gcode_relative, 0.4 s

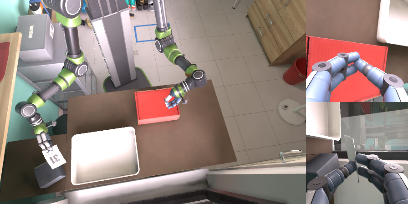R 496 -620 190, 97 -2 -25, 25 -1 97, 0, tips 0 -8 145, 12 6 146, -12 7 146. L 573 61 197, 13 -53 -84, -28 -83 48, 0, tips 0 3 144, 12 -5 147, -12 -6 146. Base. Camera 849 -227 1171, -32 21 -93, 47 88 3

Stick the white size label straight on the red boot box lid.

T1 G91 G1 X8.5 Y92.0 Z7.3 A0.2 B1.9 C-2.6 S0.0
